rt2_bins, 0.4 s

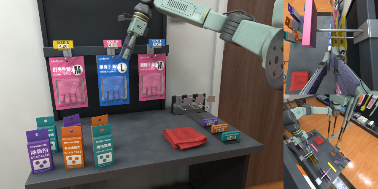R 820 116 1004, 8 42 -91, 98 -19 0, 1. Base. Camera 48 404 1056, 88 -41 -26, -43 -90 -2

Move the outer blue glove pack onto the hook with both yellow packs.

0 128 126 132 126 125 127 220 128 128 128
